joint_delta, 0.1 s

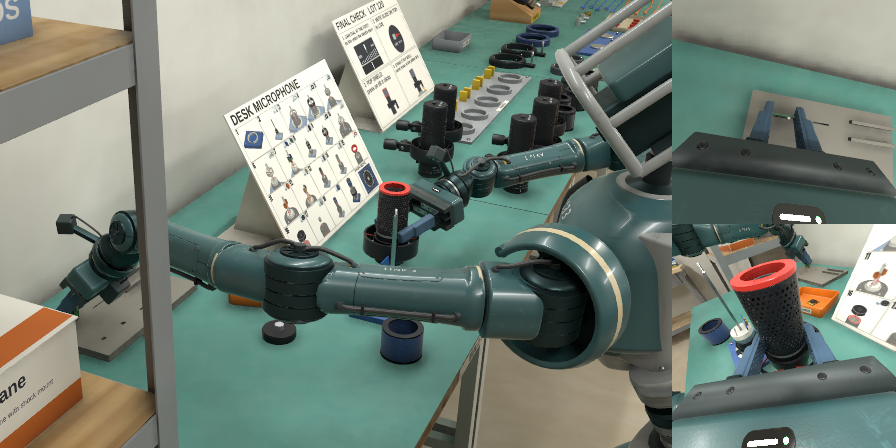R joints 81 50 -93 108 -30 21 -72, 476 -14 92, 20 95 -25, 98 -20 1, 53. L joints 93 43 -102 43 -96 47 -158, 718 484 45, 61 18 -77, 28 -96 0, 29. Torso joints 245. Base. Camera -403 1163 795, 59 -68 -43, -75 -66 3

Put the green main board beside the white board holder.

R499500501500500500499490 L515501503501501516495471 B500500500
